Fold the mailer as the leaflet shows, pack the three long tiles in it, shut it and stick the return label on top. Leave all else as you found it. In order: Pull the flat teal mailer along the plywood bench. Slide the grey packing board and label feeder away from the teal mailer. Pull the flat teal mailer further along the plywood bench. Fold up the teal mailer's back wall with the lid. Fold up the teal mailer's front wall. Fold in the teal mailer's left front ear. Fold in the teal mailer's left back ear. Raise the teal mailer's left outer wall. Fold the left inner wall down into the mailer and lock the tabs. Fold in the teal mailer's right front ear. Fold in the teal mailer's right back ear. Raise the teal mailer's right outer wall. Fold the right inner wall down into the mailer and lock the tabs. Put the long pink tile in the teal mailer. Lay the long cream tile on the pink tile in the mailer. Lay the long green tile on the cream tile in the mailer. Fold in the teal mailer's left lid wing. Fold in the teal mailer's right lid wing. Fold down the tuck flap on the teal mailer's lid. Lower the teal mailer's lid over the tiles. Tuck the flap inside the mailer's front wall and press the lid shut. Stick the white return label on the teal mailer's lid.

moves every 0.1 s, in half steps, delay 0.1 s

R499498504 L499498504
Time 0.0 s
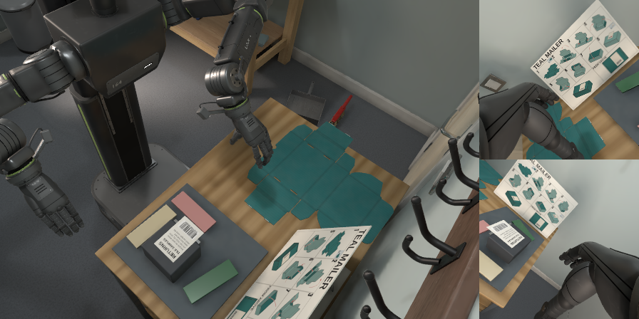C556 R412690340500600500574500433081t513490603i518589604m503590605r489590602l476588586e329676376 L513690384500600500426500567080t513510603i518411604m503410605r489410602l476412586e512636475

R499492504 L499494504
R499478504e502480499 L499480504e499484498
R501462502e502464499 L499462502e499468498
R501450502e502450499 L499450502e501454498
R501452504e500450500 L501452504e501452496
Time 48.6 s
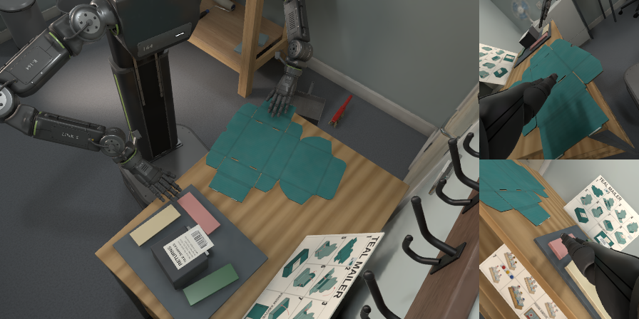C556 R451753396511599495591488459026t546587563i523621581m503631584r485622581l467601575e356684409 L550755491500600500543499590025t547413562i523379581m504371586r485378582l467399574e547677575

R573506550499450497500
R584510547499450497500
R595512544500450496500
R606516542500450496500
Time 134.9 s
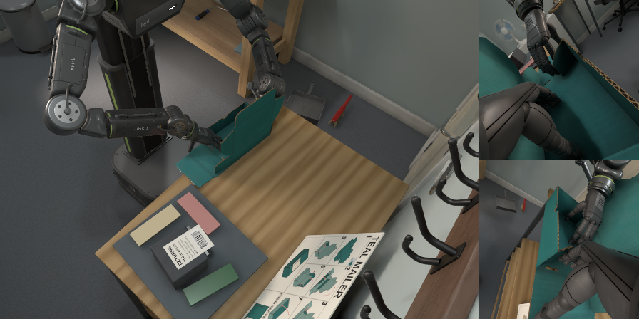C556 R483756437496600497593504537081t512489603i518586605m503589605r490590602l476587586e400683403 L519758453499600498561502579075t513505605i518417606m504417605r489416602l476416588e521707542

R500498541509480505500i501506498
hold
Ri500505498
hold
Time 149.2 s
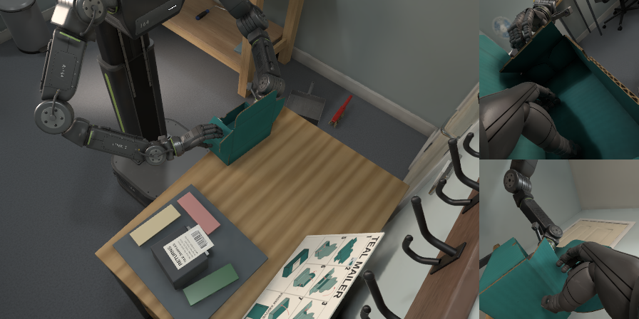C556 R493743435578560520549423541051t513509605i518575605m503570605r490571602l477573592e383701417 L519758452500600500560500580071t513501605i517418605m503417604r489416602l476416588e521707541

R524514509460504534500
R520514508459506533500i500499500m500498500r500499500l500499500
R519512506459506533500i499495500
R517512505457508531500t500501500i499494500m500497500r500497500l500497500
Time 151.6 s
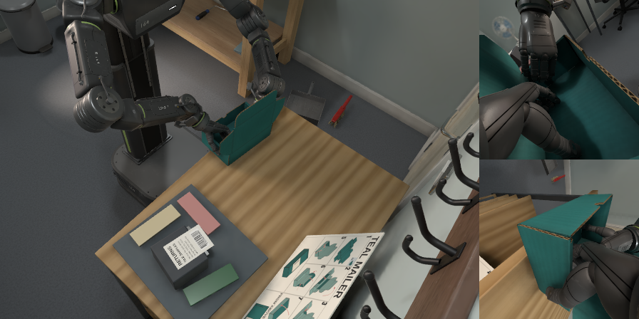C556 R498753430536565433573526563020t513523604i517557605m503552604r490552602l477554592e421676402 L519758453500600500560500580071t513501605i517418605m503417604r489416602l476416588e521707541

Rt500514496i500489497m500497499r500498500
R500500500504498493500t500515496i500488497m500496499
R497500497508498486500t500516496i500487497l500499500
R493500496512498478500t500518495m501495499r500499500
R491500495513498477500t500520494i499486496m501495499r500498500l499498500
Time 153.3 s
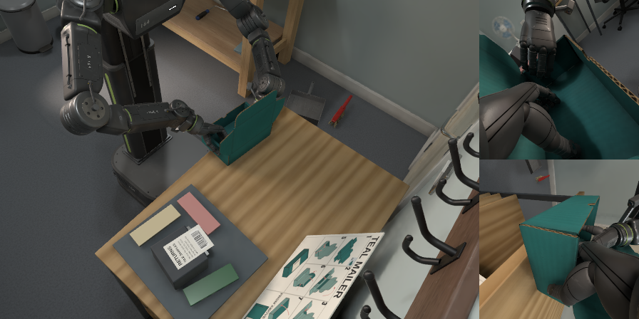C556 R497752429546564438574511566013t513527603i520553605m503550605r490546602l477548592e411680402 L519758453500600500560500580071t513501605i517418605m503416604r489416602l476416588e521707541

Rt503532485i497479491m501486493r501496498l500499500
R500502503501500499500
R502500504509500490500t504531484i502486494r501495498l500498500
R500502503519500479500t504532482m498489494e463522504
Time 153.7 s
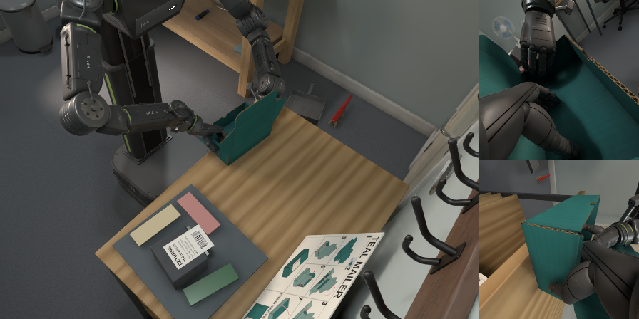C556 R497752429546564438574510566004t513530603i517546603m506546603r490545602l477547592e411680402 L519758452500600500560500580071t513501605i517418605m503417604r489416602l476416588e521707542

R499502501526500472500
R496502502528500469500t505534480m499488494r500494497
R497502500522500476500t506535479m503489494r501493497
Rt507537478i495487494m503488494r501492496
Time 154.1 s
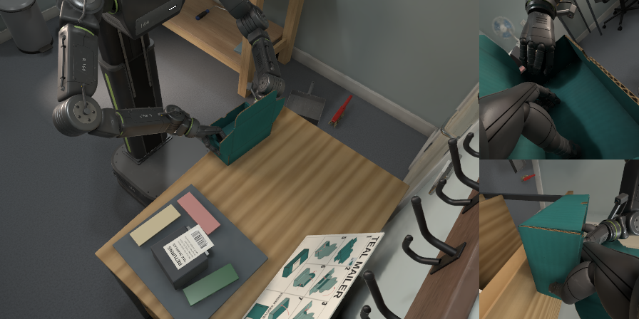C556 R497752429555564446575492566003t511529603i521544603m503546604r489547602l477546592e403685403 L519758452500600500560500580071t513501605i517418605m503417604r489416602l476416588e521707542

R500504503499500501500i495486493m499487492r501490495l501497499
R502506504485500516500t508537477m498486492r501489495
R504506504477500525500t509538476i496485491l502497499
R504508504474500531500
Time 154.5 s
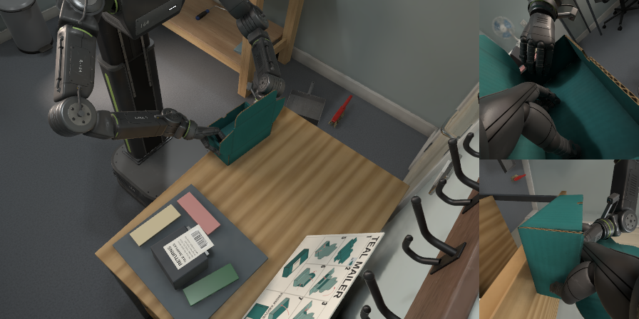C556 R496753429554564445575493566003t511530603i518545604m505546604r489547602l476545591e405684403 L519758452500600500560500580071t513501605i517418605m503417604r489416602l476416588e521707541

R503508503480500525500
R501508501487500518500
hold
Rt509538475i499483491r501493497l499500500
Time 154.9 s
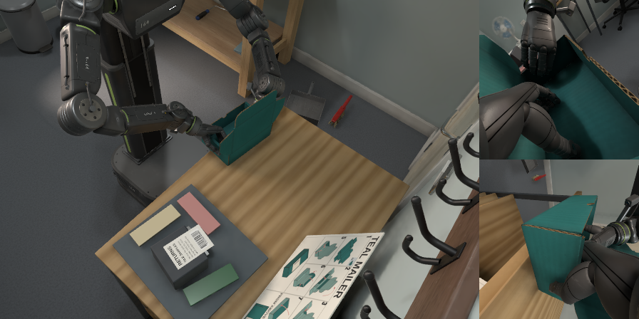C556 R497753429547564439574509566003t511529603i517545603m504545603r490545601l478544591e411680402 L519758453500600500560500580071t513501605i517418605m502417604r489416602l476416588e521707541

hold
hold
hold
R500506500511502491500t508536478i498485493r501494497l500501500
R500506500519502479500t507530484i499489495m500490494r501495498
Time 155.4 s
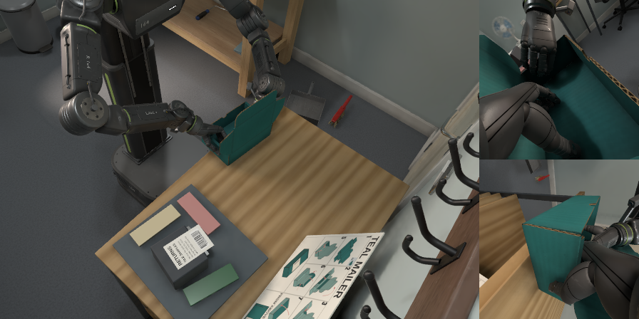C556 R497753429546564438574510566003t512529603i518545603m504545603r490544602l477544591e411680402 L519758453500600500560500580071t513501605i517418605m502417604r489416602l476416588e521707541

R499506499527502471500t506525488i498492497m500491495
R497508500528500469500t506522490i497494497m501492495r500496498e441542517
R499512499522500476500t507520492i498496498m502493496r500495498
R499518499t507519493i499498499r501494497
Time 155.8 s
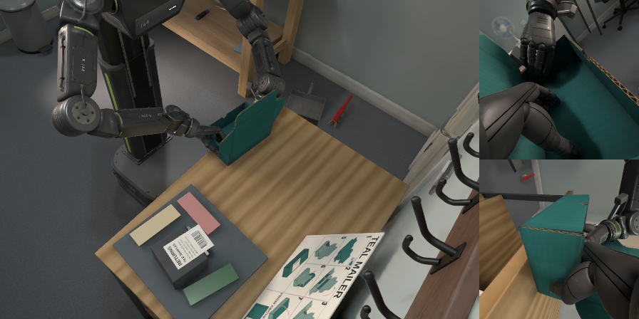C556 R497753429555564446575491566004t511529603i518545603m503546604r489547603l476545591e402686404 L519758453500600500560500580071t513501605i517418605m502417604r489416602l476416588e521707541

R500524500t508517494
R501526499t509516495i500499500l502498500
R501526499m502493496
R500526497t505517494i500496498m502497499r500497499l503498500
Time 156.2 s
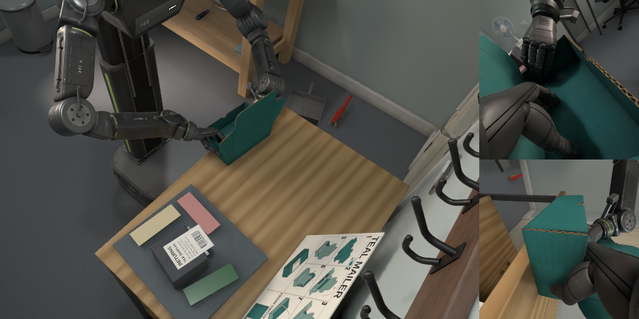C556 R497754430558563448574486566005t509528603i517545603m502546603r490547602l474548592e401688405 L519758453500600500560500580071t512500605i517418605m502416604r489416602l476416588e521707541

Rm501497500l503497499
R500522497i500497499
hold
Rt507516495
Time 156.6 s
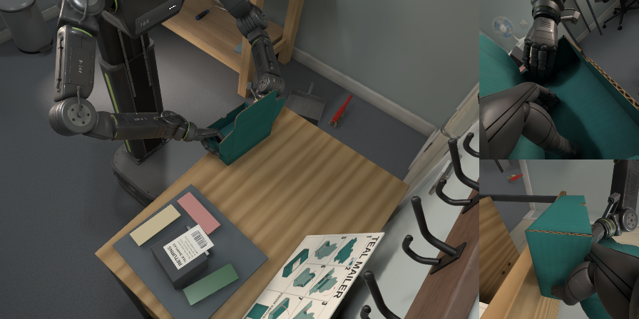C556 R496755430557564449574486565005t507528603i517545603m503546605r489548603l473549593e401688405 L519758453500600500560500580071t512500605i517418605m502416605r489416602l476416588e521707541

hold
hold
Re485524513
R503518497e467544527
Re448564542
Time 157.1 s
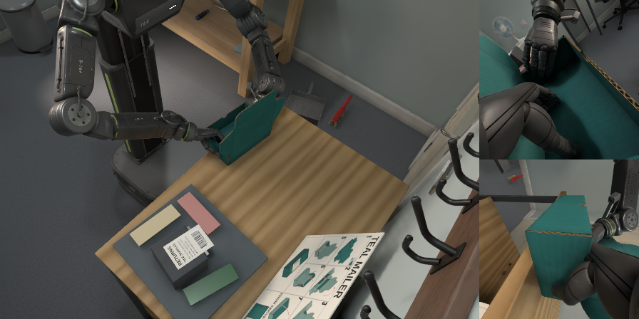C556 R496755430557564449574486565005t506528603i517545603m503546605r489548603l473549592e400689406 L519758453500600500560500580071t512500605i517418605m502416605r489416602l476416588e521707541

Re440574553
Re439578561
Rt508516495e445576566
Re450572569
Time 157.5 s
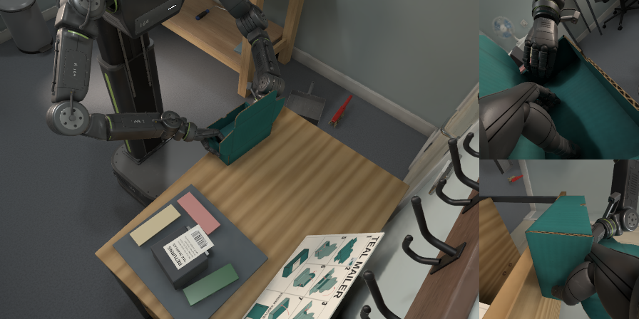C556 R496755430557565449574486565005t506528603i517544603m503546605r489548603l473549592e392698412 L519758453500600500560500580071t512501605i517418605m502416604r489416602l476416588e521707541

Re456568571
Re460566572
Re466564575
Re471560576
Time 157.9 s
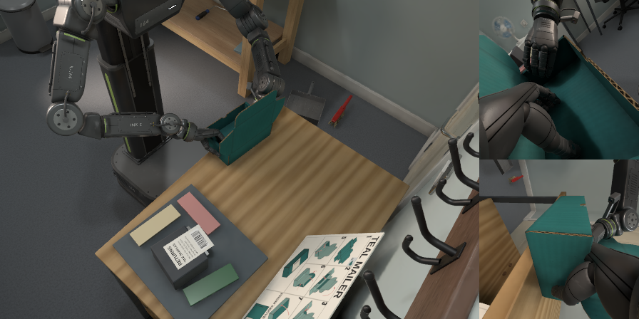C556 R496755430557565449574486565005t506528603i517544603m503546605r489548603l473549592e386707421 L519758453500600500560500580071t512501605i517418605m502416604r489416602l476416588e521707541

Re475556577
R501516496e480552577
Re487540561
hold
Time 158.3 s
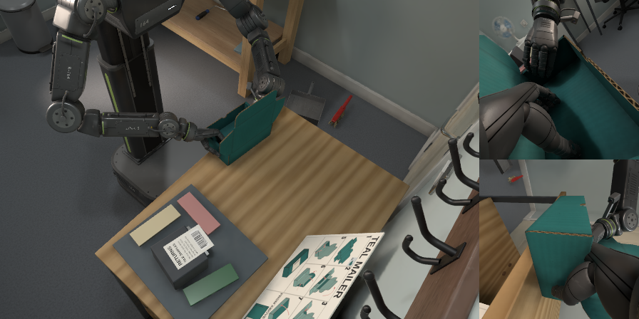C556 R496755430557565449574486565005t506528603i517544603m503546605r489548603l473549592e383714430 L519758453500600500560500580071t512501605i517418605m502416604r489416602l476416588e521707541

hold
hold
hold
hold
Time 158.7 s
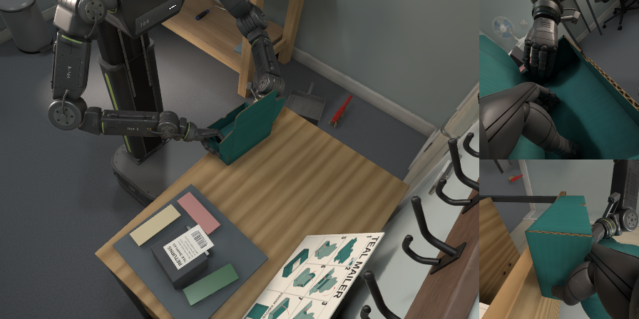C556 R496755430557564449574486565005t506528603i517544603m503546605r489548603l473549592e383715433 L519758453500600500560500580071t512500605i517418605m502416604r489416602l476416588e521707541

hold
R503510497489500509500t507513497i500499500m500498499 L498488509
R501504499482500516500t507511497i500500499r500497499 L493458513
R501502499482500516500t507509498i500501500m500499499l504497499 L485426519
Rt506508498 L481404523t500503500i500499500m501501500
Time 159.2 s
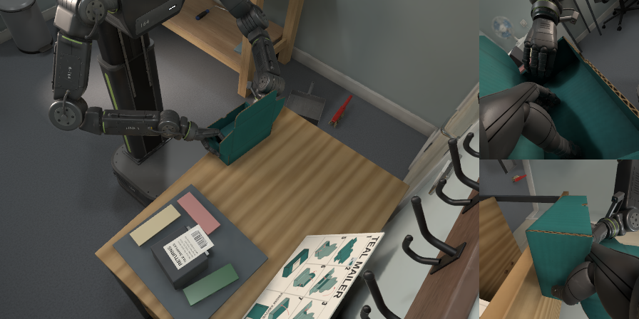C556 R496755430554565446575493566005t507528603i517546603m503546605r489547603l474548592e384715433 L518756454500600500560500580072t512502605i517418605m503417605r489416602l476416588e522706544

Rt505507498l502499500 L473400529e534468534
R501504496497498500500t504506499l500499500 L472406539500498500500e536464541
R505504477499492499500t503506499l499500500 L490424558497486503500e531468570
R508504453499484499500r501498499l499499500 L510444580493472505500
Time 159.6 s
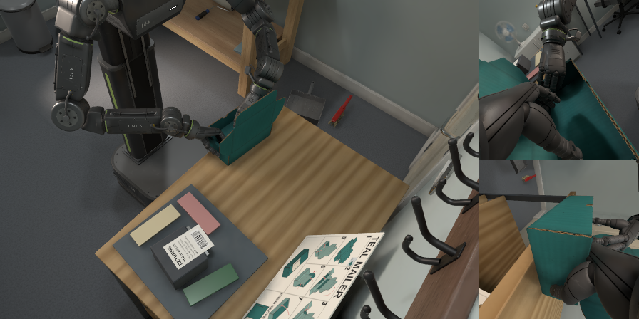C556 R496755429552565444575498567006t509528603i517547604m503547604r489547602l475547592e384715432 L515741458500600500560500580075t512505605i517417605m503417605r489416602l476416588e528701550

R510504433500478500500m500499500 L531458596490460505500
R511504423500474500500t502505499r500499500l502498500 L540464605489454506500
R511504420500474500500t501506499i500498500m500498500l503498499 L544466606489452506500
R510504419500474500500 L545470604489452506500t501498500i500503500m500503500r500503500l500502501
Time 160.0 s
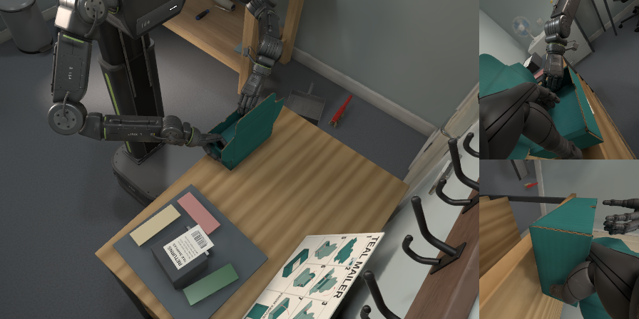C556 R499755421558565451566498575007t509528604i517547604m503547605r490547602l475546592e389703416 L519734472498600495542506591075t512505605i517417605m503417605r489416602l476416588e528698571

R508504420500478500500t500506498 L555478594492458503500t501492500i500508500m500508500r500509500l501507503
R505506421499482499500i500497499m501497499 L565486579494464503500t500489500i500512500m500512500r500513500l501510503
R502506415497484500500l500501500 L576494571496468502500t500489500i500511500m500512500r500512500l500511502
R502504409497482500500 L589496571497466500500t500490500i500511500m500512500r500512500l500511501
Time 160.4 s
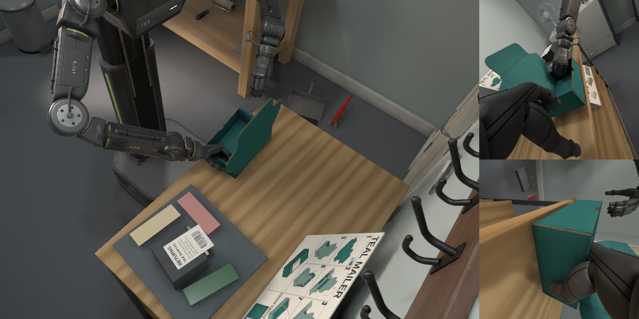C556 R501755412565565459556496583006t509529603i517548605m503547605r489546602l477545591e402682402 L528730486498599489521511597057t513496605i517427605m503427605r489427602l477425591e527690588

R505502406497478500500t500505499i500497499m500498500r500499499 L599498578497462500500t500489500i500511500m500512500r500512500l500512500
R508502409499474501500e590440496 L607498582499460499500t500490500i500512500m500512500r500512500l500513500
R508502420497476503500 L608496586497460500500t500490500i500511500m500505500r500505500l500507500
R503502446497482503500i500494498l500501500 L608496586499460499500t500490500i500506500m500505500r500505500l500505500
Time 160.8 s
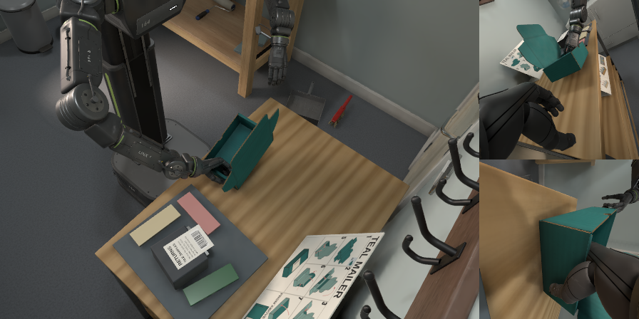C556 R502755399569564466546497589007t510529604i518550605m504547606r489545601l477546591e417669400 L543730498500599487501513599031t513484605i517440606m503441605r489441602l477440592e525680599

R500500470499490501500t500503499i500496499m500499499 L598496580499464499500t500498499r500503500
R499496486504496498500t500501500i500499500m500499500l500500501 L569496555499474499500t500499500i500501500m500501500r500501500l500501500
R498492493510498495500t500499500i500501500m500501500r500501500l500501500 Lt500499500i500502500m500501500r500502500l500501500
Rt500499500i500502500m500502500r500502500 L513498512t500493499i500504499m500501499r500501500
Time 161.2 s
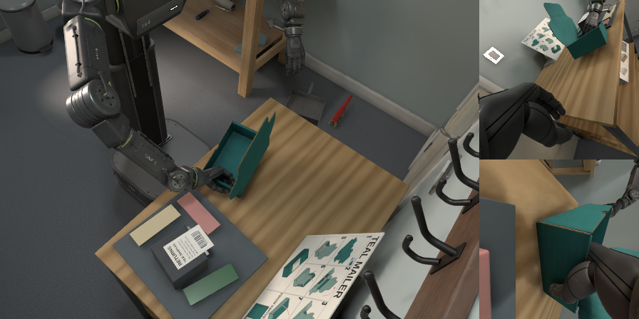C556 R503755394571565471541496591008t510528604i518550605m503547606r489545601l477547592e420669400 L558729509502599486483514598022t513479605i517445606m503444605r489444602l477443592e524672604

R496488502503500497500t500501500i500501500m500500499r500501500l500500499e489502498 Lt500497500i501500500m500502500
R486466506492500503500t501501499i500502500m500501500l500500499e464478489 Li500499500
R479442511482500508500t501498499i500504500m500503500r500502500l499503500e443456482
R472424512475500510500t502491499i500509500m500512500r500509500l500513500e434440480
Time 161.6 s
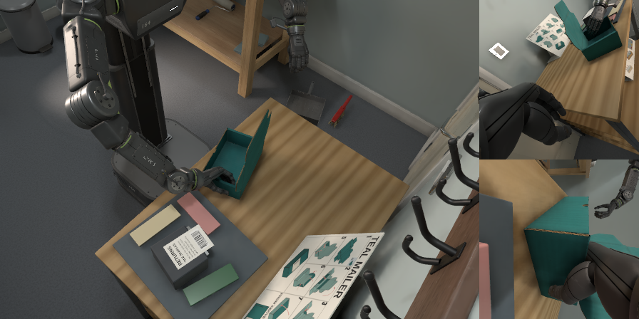C556 R502752394571565472541496591012t510525604i518551605m503548605r489547602l477548591e415666399 L559729510502599486482514597017t513476605i518446605m504445605r490445602l477443592e524672604

R469422515476504511500t502496500i500503500m500507500l499510501e438434484
R463436523492512514500t501493501i500506500m500509500r500511500l500510500e446444488
R457452529509522517500t501491501i500510500m500510500r500512500l501510500e453452492
R453466533522530518500t501486501i500515500m500515500r500516500l500515500
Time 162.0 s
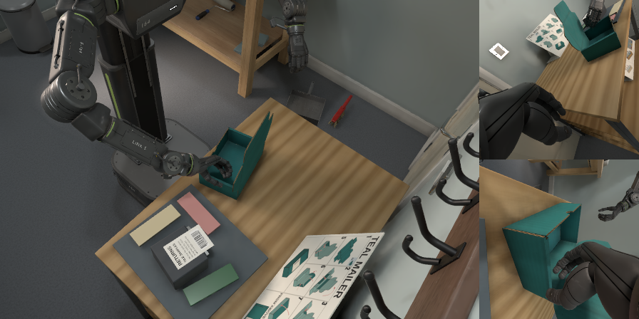C556 R497741397565566463543507590028t512518604i518558605m503559605r489558602l477560592e406657396 L559729510503599486482514597018t513476605i517446605m504446605r490445602l477443592e524672604

R450472533528536517500t501483500i500517500m500517500r500517500l500514500
R449474535529536519500t500489500r500513500l500510499
R448476536530536517500
R449476535530536517500t500498500l500503499
